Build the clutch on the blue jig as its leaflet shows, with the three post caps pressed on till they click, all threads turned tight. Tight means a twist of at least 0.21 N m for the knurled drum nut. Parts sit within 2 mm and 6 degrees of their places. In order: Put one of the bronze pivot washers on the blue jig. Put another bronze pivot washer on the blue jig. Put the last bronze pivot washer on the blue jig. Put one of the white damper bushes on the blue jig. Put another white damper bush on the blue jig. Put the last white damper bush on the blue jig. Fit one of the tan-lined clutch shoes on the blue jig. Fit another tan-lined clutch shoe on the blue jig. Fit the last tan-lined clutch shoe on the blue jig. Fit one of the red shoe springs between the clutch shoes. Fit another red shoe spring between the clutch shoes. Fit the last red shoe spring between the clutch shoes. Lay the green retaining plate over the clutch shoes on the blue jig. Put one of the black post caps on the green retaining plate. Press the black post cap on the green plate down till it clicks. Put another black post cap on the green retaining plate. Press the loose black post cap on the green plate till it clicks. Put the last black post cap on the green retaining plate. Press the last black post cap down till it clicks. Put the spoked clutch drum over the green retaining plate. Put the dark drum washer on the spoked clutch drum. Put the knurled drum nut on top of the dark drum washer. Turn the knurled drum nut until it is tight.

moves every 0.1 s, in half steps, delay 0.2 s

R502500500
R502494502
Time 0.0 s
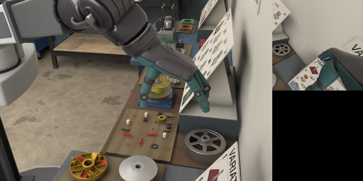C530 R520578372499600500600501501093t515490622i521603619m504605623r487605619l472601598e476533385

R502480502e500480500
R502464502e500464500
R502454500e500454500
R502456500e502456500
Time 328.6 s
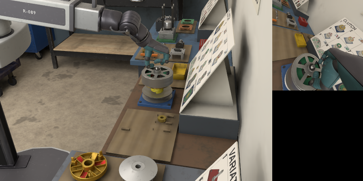C530 R520626513500600500591500542011t517526604i517569605m506536587r491531578l481532570e472572503

hold
hold
hold
Rt500499501i499502502
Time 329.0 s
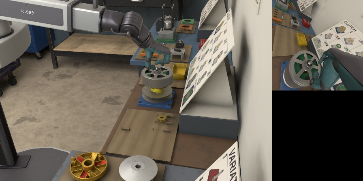C530 R521626510501600500588499548011t517526604i517569605m506536587r491531578l481532570e474571498

Rt501494507i498510510
Rt500481515i497522514
Rt500471516i498529511
Rt499471510i500524503
Rt498481503
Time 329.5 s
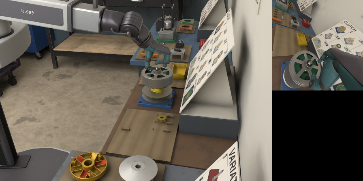C530 R521626510501600500588499548030t518515615i515584618m506536587r491531578l481532570e474571498

Rt498491500
Rt499496500
Rt499500500
R502500488500496500500t499505500i500497501
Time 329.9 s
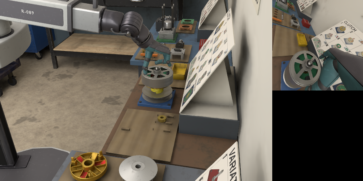C530 R521626510501600500588499548063t516491622i515603619m506536587r492531578l481532570e474571498

R504500471500492500500t499509500i500494502
R507502447500482502500t500511500i500491503
R507508425500468502500t500511500i500490503
R509520408500456500500t500511500i500489502
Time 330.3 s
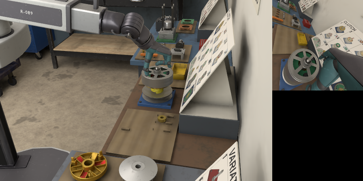C530 R521626506501600500585500552056t515497622i515599620m506536587r491531578l481532570e475571495

R510532400498446500500t500511500i500489502
R511550406498440500500t500509500i500489501
R508568420500440502500t500507500i500491501
R507574443500450502500t500505500i500493500
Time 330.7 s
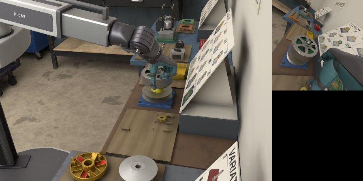C530 R523631486501600500561500579036t515510622i515586623m506536587r492531578l481532570e484575474

R506572465498462500500t500504500i500495500
R502560484498472500500t500504500i500498500
R501544494498482500500t500496500i500499500
R502528498498492500500t500504499i500490499m500500498r500500498l501500499
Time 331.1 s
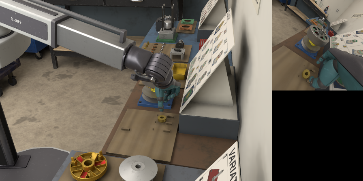C530 R524645475501600501533499594026t515516622i516578623m506536587r491531578l481532570e496589458

R500516500t500498500i500499500m500501500r499500500l501500501
R500508500500498500500t500503500i499500500r499500500
Rt500503500i500498500m500500501r500500501l500500501
R502500500t501515497i501484498m500498497r501499496l501500497
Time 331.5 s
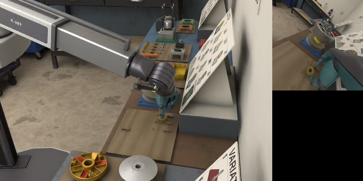C530 R524652474501600500525500597022t515517622i516573623m506536586r491531578l482532570e499595457

Rt500501500i500501500m500499500r500500499l501501500
Rm500500501
Rm500501502
Rr500500501
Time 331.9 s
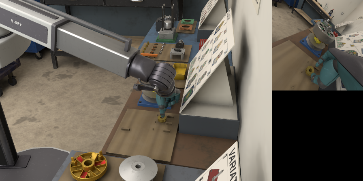C530 R524652474501600500524500597012t516524621i516568623m506535585r491531577l482532569e499595457

hold
hold
R498506500
R494518503
R492524503
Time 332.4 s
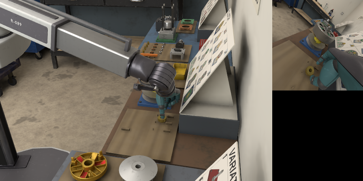C530 R524653474501600500524500597021t515519622i515575623m506536587r491531579l482533570e499595457

R492524501
R494522501
R498518500
R502512500
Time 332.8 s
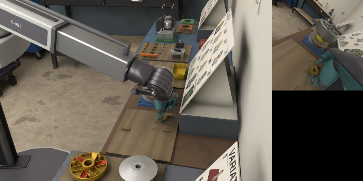C530 R522658475501600500524500597021t515519622i515575623m506536587r491531579l482533570e498599457

R502508500
hold
R500502500
hold
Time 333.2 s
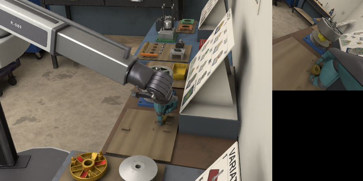C530 R522660475501600500524500597021t515519622i515575623m506536587r491531579l482533570e498601457

hold
Rt500502500i500499500
Rt500505500i500496500
Rt500506500i500495500
Rt500505500i500494500
Rt500504500i500494500
Rt500504500i500494500
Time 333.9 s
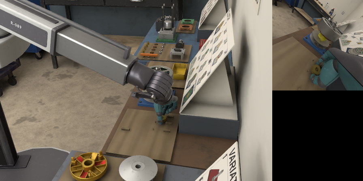C530 R522660475501600500524500597015t515524622i515571623m506536587r491531579l482533570e497602457

Rt499500500i500498500
Rt500505498i500494499m500500499r500500498
Rt500511497i501489498m500498496r500499496l501499497
Rt501515495i502485497l501499496
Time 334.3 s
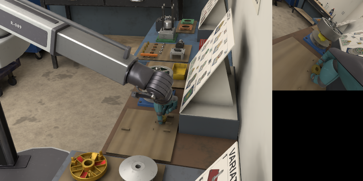C530 R522660475501600500524500597012t515525622i515568623m506536587r491531579l482533570e497602457

Rt501514496m500498496r500499496l502499496
R502492500m500498496r500499496l502499496
R502478500m501498496r500499496l501500496
R500456504500494502500m501499496r500499496l501499496
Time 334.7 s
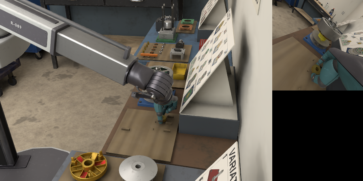C530 R522660475501600500524500597009t515526622i515567623m506534583r491530575l483531566e497602457

R499434508500484502500m500499496r500499496l501499496
R498414520500468500500m500499496r500499496l501500496
R499398538500454500500m500499496r500499496
R499400561500444500500m500499496r500499496l500500498
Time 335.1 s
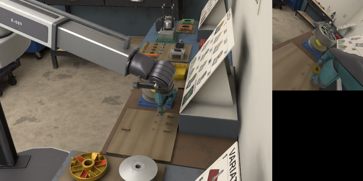C530 R522651476500600500518500598009t515526622i515566623m507533579r492529571l484530561e499594458

R498412581500438502500m500499496r500500496l500500498
R495428593500436502500
R497442603500438502500m500500497r500500497
R497460603500446502500
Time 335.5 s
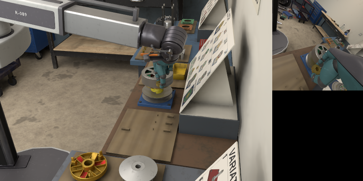C530 R521628491501600500472500596008t515526622i515566623m507532574r492528567l483531557e508575470

R498478595500458500500m500501498r500500497
R497494575502470500500
R498504553502482502500
R500510530500490502500
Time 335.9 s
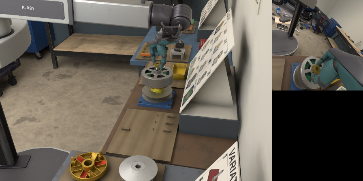C530 R520620510501600499442501581008t515526622i515566623m507532571r492528565l483531556e515567494

R499512512
R500508502
hold
hold
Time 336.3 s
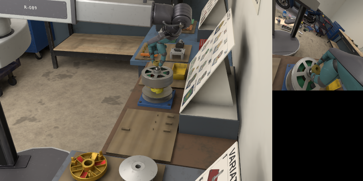C530 R520622518500600500434500575008t515526622i515566623m507533571r492528565l483531556e517569502

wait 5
R500502498
R500502496
R501504496
R502506498
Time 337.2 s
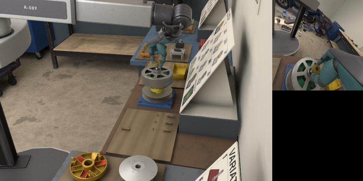C530 R520623517500600500434500575008t515526622i515566623m507533571r492528565l483531556e516569502

R500508500
R500506500
R502504498
hold
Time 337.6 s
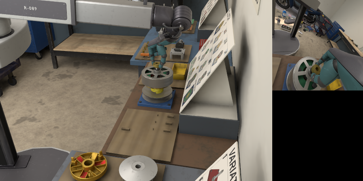C530 R520624517500600500434500575008t515526622i515566623m507533571r492528565l483531556e517571502

hold
R502500500
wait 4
R500500498500534500500
R500500500500568500500
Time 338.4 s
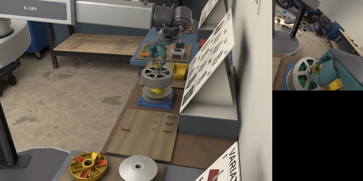C530 R520624517500600500434500575008t515526622i515566623m507533571r492528565l483531556e517571502

R500500500502590500500
R502500500502602500500
R502500500502606500500
R500500500502608498500
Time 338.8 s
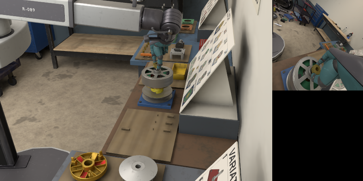C530 R520624517499600500481500598008t515526622i515566623m507533571r492528565l483531556e507571496

R500500500502608498500
R502500500500608498500
R502500500500608498500
R502500500502606498500
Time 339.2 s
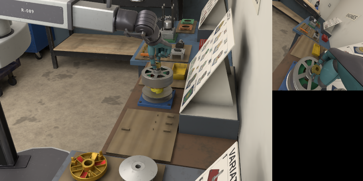C530 R520625517499600500558500581008t514526622i515567623m507533571r492528565l483531556e486571496

R502500500502602498500
R502500500500598498500
R502500502500598498500t503513496m500500499
R502500502500598500500
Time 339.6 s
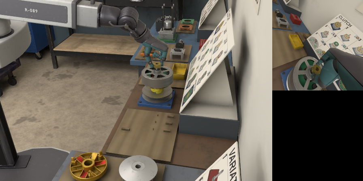C530 R520625517499600501599501516008t514526622i515567623m507533571r492528565l483531556e470570509

R502500500500600500500
R502500500498604500500
R502500500498606500500
R504500500498608502500
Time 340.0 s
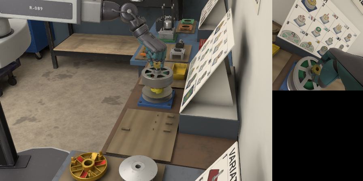C530 R520625517500600501583501444008t514527621i515567623m507533570r492528565l483531556e470570525

R504500500500608502500
R502500500500608502500
R502502498500608502500
R502502498500608502500
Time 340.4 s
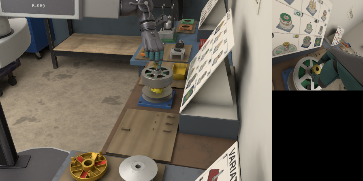C530 R521625517501600501516501401008t514527621i515567623m507533570r492528565l483531556e485570539

R502500498500608504500
R502500498502606504500
R502500500500578502500
R502500500500536502500
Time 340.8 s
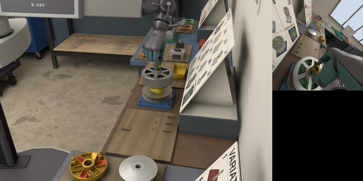C530 R520625517501600500440500420008t515527621i515567623m507533570r492528565l483531556e507571539

Rt503512497
hold
Rt503511497i502487497
Rt501505499i501494499r500500499
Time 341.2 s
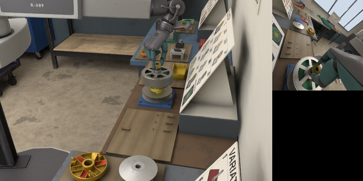C530 R520625517500600499422500438008t515527621i515567623m507533570r492528565l483531556e515571535

Rt499500500i499500500r500500499l499500500
Rt500499500i500501500r499500500l499500500
Rt500499500r499500500l501500500
Rt500499500i501500500r500500501l501500500
Rt500498500i500501500r501500500
Rt500496500i500503500
Ri500504500r500500499
Rt500498500i500503500m500500503r500500502l500500502
Rt500499500r499501505l500500505
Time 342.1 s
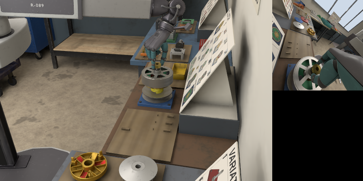C530 R520625517500600500422500438013t515524622i515571623m507533570r492528565l483531556e515571535

Rm500502510r499501506l499501510
Rm500501506l500500507
Rm499503511r500502505
Rr500502505l500500505
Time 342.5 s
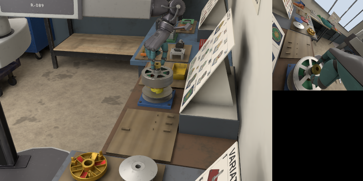C530 R520625517500600500422500438016t515522622i515573623m507533574r492529569l483531560e515571535

R500500498502480500500m499502507
R500500498502448498500r500501503
R500500500504418498500m500501502r500500502l500501502
R502500500504396498500l500501502
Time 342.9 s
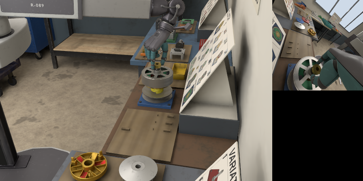C530 R520625517500600500423500436018t515522622i515574623m506535584r492531575l482531566e514571536

R502500500504386498500l500502503
R502498498506384497500l500501502
R502498498506384497500
R502498500504384500500
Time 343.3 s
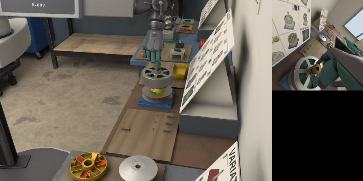C530 R521625517500600504478504403018t515522622i516574623m506536586r492531578l482531569e496570540

R500500502502384500500
R500500500500384498500
R500500498500386496500
R500500498502390498500
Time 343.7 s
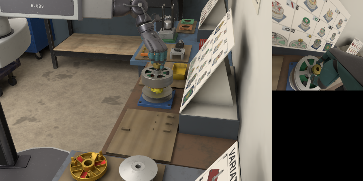C530 R521625518494600506561509421018t515522622i516574623m506536586r492531578l482532570e478569530

R500500498502392498500
R502500498500390498500
R502500498500388500500
R500500498502386500500
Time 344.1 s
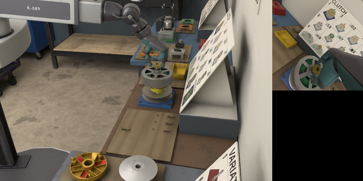C530 R520625518491600499600509505018t515522622i516574623m506536586r492531578l482532570e473569515

R500500498502386500500
R500500500502384502500
R500500500502384502500
R500500498500384502500
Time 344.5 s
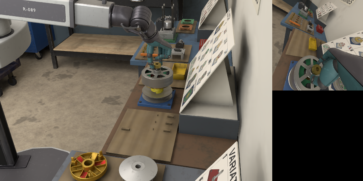C530 R520625517496600493562509578018t515522622i516574623m506536586r492531578l482532570e484569501

R502500498500406502500
R502498498502452502500
hold
R500500498500498502500
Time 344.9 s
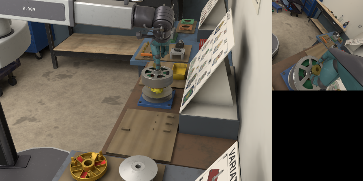C530 R520625517502600492485508599018t515522622i516574623m506536586r492531578l482532570e502569499

hold
hold
R502500500t500502501i499495500
Rt500504500i500493499
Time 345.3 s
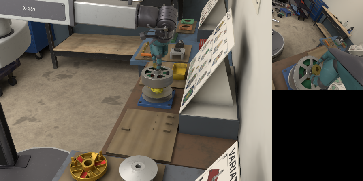C530 R520625517502600492479508597018t515522622i515574623m506536586r492531578l482532570e504569499

Rt500505500i500493499
Rt500505500i500494500
Rt500504500i500503500
Rt501505499i501497500r500500499
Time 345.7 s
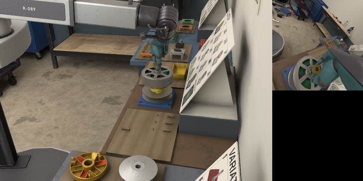C530 R520625517502600492479508597012t515525622i515568623m506536586r492531578l482532570e504569499

Rt501513496i502488498m500498496r500499496l501499497
Rt502520493i503480495l502499496
R500500500500516500500m500498496r500499496
R500500500500546500500t502522492i503479494m500498496r500499496l502500496
R502500500500576500500m500498496r500499496l501499496
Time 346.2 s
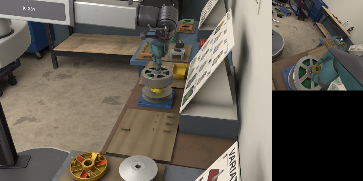C530 R520625517502600492479508597009t515527622i516568623m506536585r492531577l482532569e504569499

R502500500502598500500m501499496r500499496l501499496
R502500500502608500500t504522492i502480495m501499496r500499496l501499496
R502498500500610500500m500499496r500499496l501500497
R504498500500612498500m500499496r500499496l500500497
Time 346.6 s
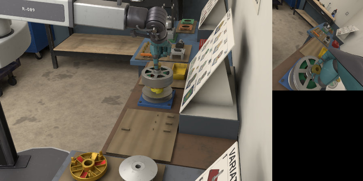C530 R520625517497600493531508595007t514527622i516566623m506533579r492529572l483530563e492569498

R504500500500612498500t505522493m500499496r500499496
R502500498500612498500
R502500500500612498500m500500496r500500496l500501499
R502500500500610498500
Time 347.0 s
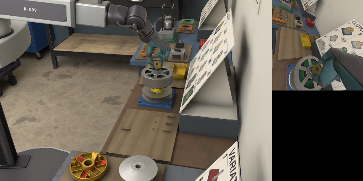C530 R520625518491600497591509540007t514528622i515567623m507532575r492528568l483530559e476569507

R504500500500610498500
R504500498500612500500
R502500498498612500500
R502500498498612502500t505520492i503478494m500500499r500501498l501500500
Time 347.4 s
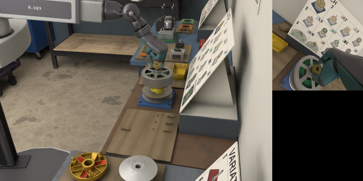C530 R520625517492600504595509469006t514529622i515568623m507532571r492528565l483531557e473569523

R502500498500612502500
R502500498500612502500
R500500498500614502500
R500500498500614502500
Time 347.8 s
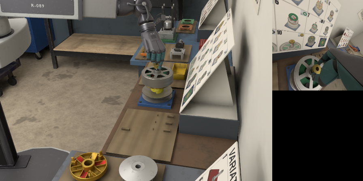C530 R520625517498600509529509405006t514529622i515568623m507532571r492529564l483531557e485569535

R500500498500612504500
R500500500502612504500
R500500500502612502500
R500500500502590504500
